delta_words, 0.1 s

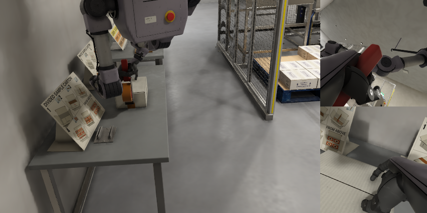R -244 697 1784, 3 93 -38, -100 3 -1, 30, tips 19 16 124, 23 79 125, 5 44 72, -11 40 64, -27 38 58. L -172 527 1510, 98 -15 -13, -2 60 -80, 0, tips 15 -33 121, 20 -31 78, 5 -33 76, -10 -27 73, -25 -27 68. Base. Camera 814, -3 46 89, 100 7 0

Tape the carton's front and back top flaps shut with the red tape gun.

R right 4 down 10 near 3 tipaway 0 open 5t496496500i500502501m500500501r500500500l500500500 L up 6 away 1 tipaway 3t499499499i500499497m500500492r500499495l500500494 B500500500
